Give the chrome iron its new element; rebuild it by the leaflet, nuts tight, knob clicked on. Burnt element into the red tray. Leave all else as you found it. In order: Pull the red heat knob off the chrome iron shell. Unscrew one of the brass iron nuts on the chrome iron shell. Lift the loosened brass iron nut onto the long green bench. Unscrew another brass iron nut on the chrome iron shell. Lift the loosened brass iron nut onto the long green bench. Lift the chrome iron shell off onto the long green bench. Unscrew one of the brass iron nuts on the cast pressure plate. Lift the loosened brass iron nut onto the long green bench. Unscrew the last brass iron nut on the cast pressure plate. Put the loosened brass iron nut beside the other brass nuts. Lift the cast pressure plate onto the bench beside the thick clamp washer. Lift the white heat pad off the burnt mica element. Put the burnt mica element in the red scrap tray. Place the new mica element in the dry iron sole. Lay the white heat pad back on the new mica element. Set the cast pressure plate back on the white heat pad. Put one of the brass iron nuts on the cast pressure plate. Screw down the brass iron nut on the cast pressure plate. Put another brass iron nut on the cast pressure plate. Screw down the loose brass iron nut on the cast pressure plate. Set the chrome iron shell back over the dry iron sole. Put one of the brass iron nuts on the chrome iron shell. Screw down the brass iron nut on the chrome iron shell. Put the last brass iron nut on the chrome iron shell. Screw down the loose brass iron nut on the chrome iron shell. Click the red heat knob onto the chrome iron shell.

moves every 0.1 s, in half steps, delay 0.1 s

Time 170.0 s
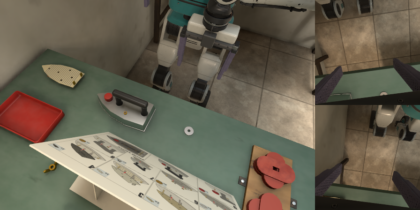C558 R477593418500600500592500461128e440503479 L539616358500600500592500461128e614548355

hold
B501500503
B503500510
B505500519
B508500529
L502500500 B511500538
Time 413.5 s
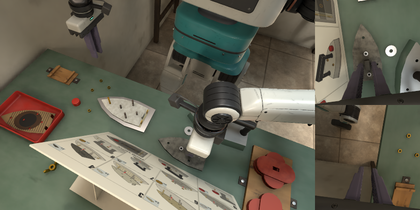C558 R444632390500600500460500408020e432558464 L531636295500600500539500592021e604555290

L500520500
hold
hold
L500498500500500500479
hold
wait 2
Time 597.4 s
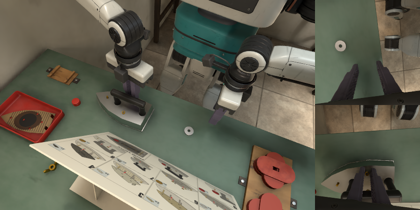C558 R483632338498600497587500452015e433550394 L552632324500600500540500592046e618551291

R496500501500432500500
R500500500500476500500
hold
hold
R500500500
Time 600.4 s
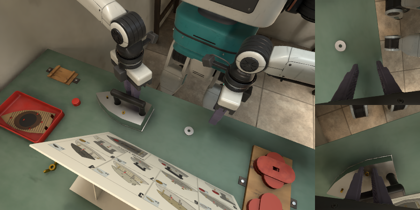C558 R483632338496600497566500425015e434550392 L552632324500600500540500592046e618551291

R495500503500388500500
R496500501500392500492e494498511
R498500500500432500500
R498500500500476500500
hold
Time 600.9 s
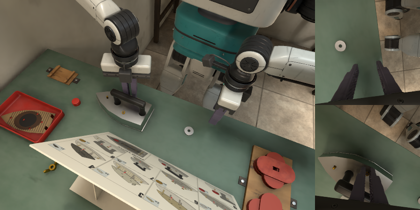C558 R482632338500600496600500500010e432550396 L552632324500600500540500592046e618551291

R500500500500508500496
R502500500500550500500
R504500499500594500500
R505500497500612500504
R505500497500608500510e509496484
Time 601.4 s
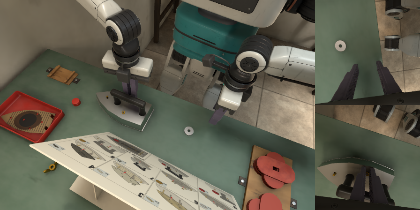C558 R483632338499600496594500465009e433550395 L552632324500600500540500592046e618551291

R503500497500566500506
R502500500500522500500
hold
hold
hold
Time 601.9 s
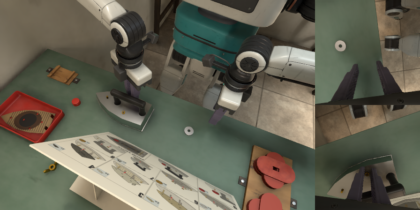C558 R483632338496600498564500424015e434550392 L552632324500600500540500592046e618551291

hold
hold
R498502500500450500500
R495502503500402500500
R493500504500386498500e493500516
R494500501500392500492e491498516
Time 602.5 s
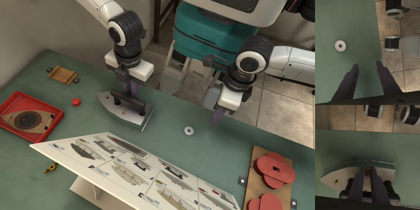C558 R483632338498600496592500462015e433550394 L552632324500600500540500592046e618551291

R496500501500432500500
R498500500500476500500
hold
R500500500500508500500
R502500500500550500497
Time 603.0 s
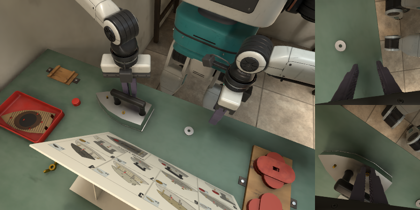C558 R482632339500600496600500502009e432550396 L552632324500600500540500592046e618551291

R504500499500594500497
R505500497500614500497e507492486
R503500497500608500506
R502500498500566500500
R500500498500514500500
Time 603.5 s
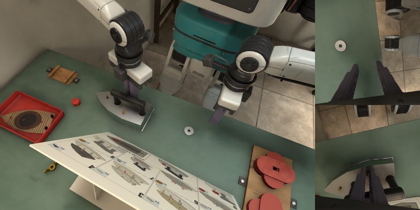C558 R483632338497600497568500427009e434550393 L552632324500600500540500592046e618551291

R498500500500454500500
R497500503500408500500
R497500503500388500500
R495500503500392500492e496498511
R496500501500432500500
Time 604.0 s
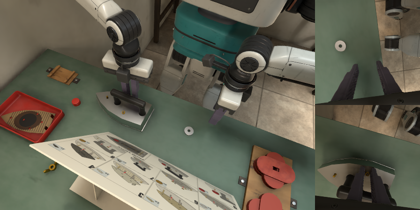C558 R482632338499600496598500482015e432551395 L552632324500600500540500592046e618551291

R498500500500476500500
R500500500
hold
hold
R500500500500508500496
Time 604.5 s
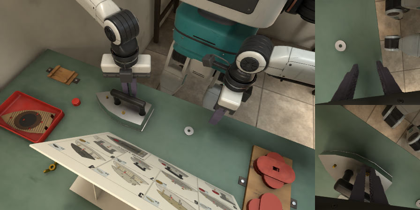C558 R482632338500600496600500502010e432550396 L552632324500600500540500592046e618551291

R502500500500550500500
R504500499502594500500
R506500499502612500504
R505500497500608500510
R503500497498568500506e503496493
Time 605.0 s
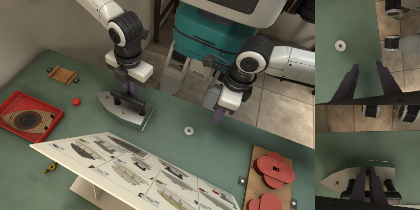C558 R483632338497600497579501438009e433550393 L552632324500600500540500592046e618551291

R502500500500514498500
R498500502500454498500
R495500503500408500500
R494500501500386500500e493500514
R494500501500392500492
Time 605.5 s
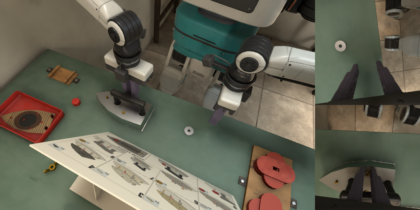C558 R482632338498600496592500462015e433550394 L552632324500600500540500592046e618551291

R496500501500432500500
R498500500500476500500
hold
R500500500500508500500
R502500500500550500490
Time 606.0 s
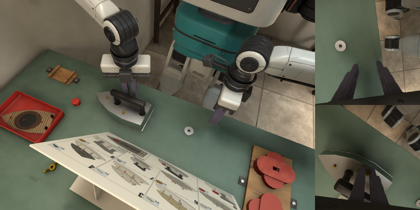C558 R482632338500600496600500502011e432551396 L552632324500600500540500592046e618551291

R504500499500594500500e509492486
R505500497500614500500
R505500497500608500510
R503500497500566500505
R502500500500514500500
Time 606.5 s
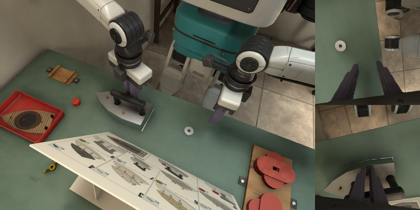C558 R483632338497600497568500427010e434550393 L552632324500600500540500592046e618551291

R498500502500454498500
R497500503500406498500
R495500503500388500500e491498516
R494500501500392500492
R496500499500432500500
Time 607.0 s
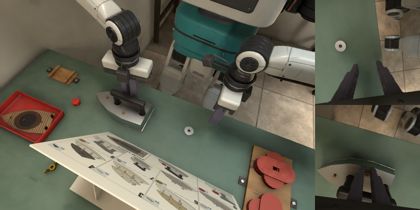C558 R482632338500600496598500482010e432550395 L552632324500600500540500592046e618551291

R498500500500476500500
hold
R500500500500508500497
R502500500500550500497
R506500499500594502497
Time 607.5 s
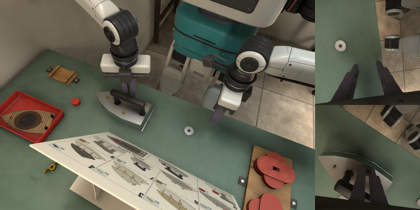C558 R482632338500600496600499495009e432551396 L552632324500600500540500592046e618551291

R505500497500614502497e510492481
R505500497500608500506
R503500497500568498500
R502500498500514498500
R498500500500454500500
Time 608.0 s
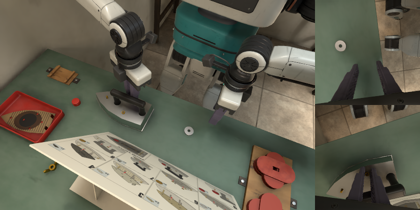C558 R483632338497600498565500424015e434550392 L552632324500600500540500592046e618551291

R497500503500408500500
R495500503500388500500e491500516
R495500503500392500492
R496500501500432500500
R498500500500476500500
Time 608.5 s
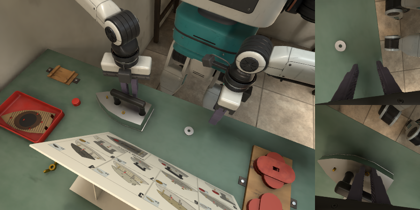C558 R482632338500600496600500498015e432550395 L552632324500600500540500592046e618551291

R500500500
hold
hold
R500500500500508500500
R502500500500548500497
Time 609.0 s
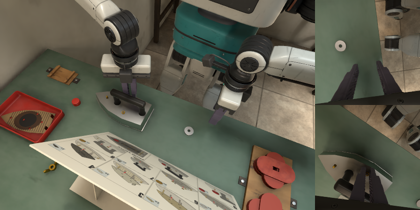C558 R482632338500600496600500501009e432551395 L552632324500600500540500592046e618551291

R506500499500594500497e504494491
R505500497500614500497
R505500497500608500506
R503500497500566500500
R502500500500522498500
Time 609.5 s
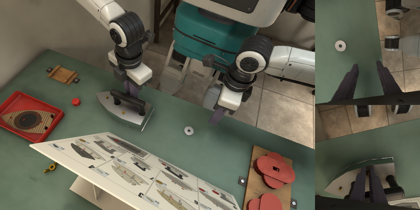C558 R483632338497600498568501427009e434550393 L552632324500600500540500592046e618551291

R502500500
hold
hold
hold
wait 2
R497500503500450502500
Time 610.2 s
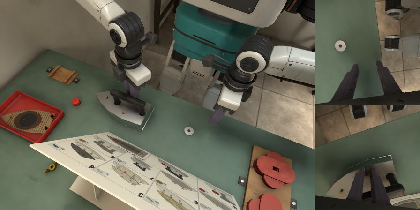C558 R483632338498600498565500424015e434550393 L552632324500600500540500592046e618551291

R493500504500402502500e494496511
R493500504500386500500e491498516
R494500501500392500492e493500514
R496500501500432500500
R498500500500476500500
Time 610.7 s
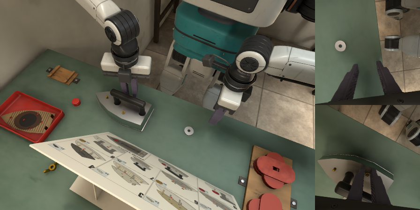C558 R482632339500600496600500498014e432550395 L552632324500600500540500592046e618551291

hold
R500500500500510500500
R502500500500550500497
R504500499500594500497
R505500497500614500497e507494486
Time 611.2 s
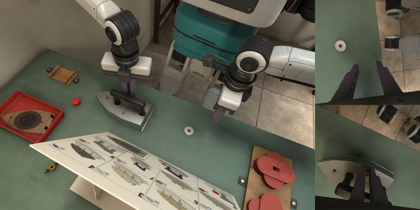C558 R482632339499600496597500477009e432550395 L552632324500600500540500592046e618551291

R503500497500608500506
R502500498500566500500
R500500498500514500500
R498500500500454500500
R497500503500408500500
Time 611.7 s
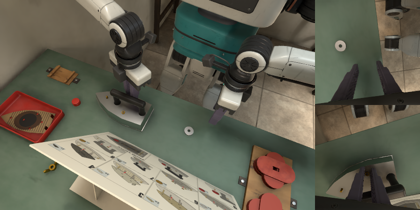C558 R483632338497600497571500429015e434550393 L552632324500600500540500592046e618551291

R495500503500388500500e491498516
R494500501500392500492
R498500500500432500500
R500500500500476500500
hold
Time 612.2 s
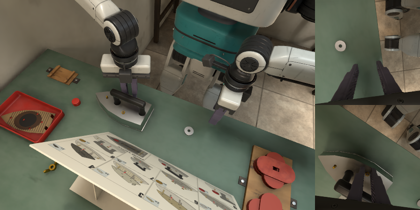C558 R482632338500600496600500502015e432550396 L552632324500600500540500592046e618551291

hold
hold
R500500500500510500496
R502500500500550500500
R504500499500592500504
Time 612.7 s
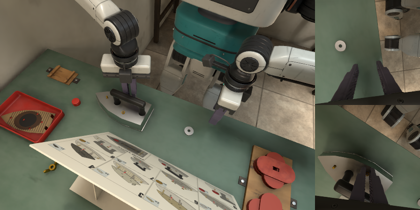C558 R482632338500600496600500495009e432550396 L552632324500600500540500592046e618551291

R506500499500612500500e506494489
R505500497500608500510
R503500497500568500506
R502500500500514498500
R498500502500454498500
